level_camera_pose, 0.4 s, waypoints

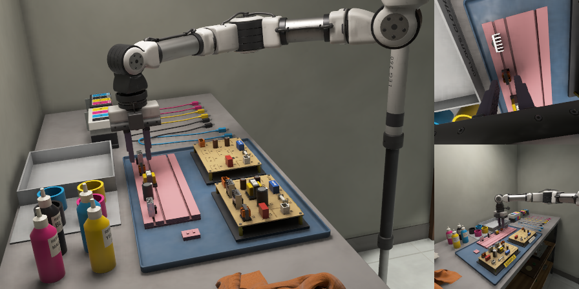R -209 426 1084, 0 100 0, 97 -1 23, 27. Base. Camera 490, -3 36 93, 100 7 0
R448607521500600500597499523027 B500500500

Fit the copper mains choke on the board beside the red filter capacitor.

R448612521500600500597500523027
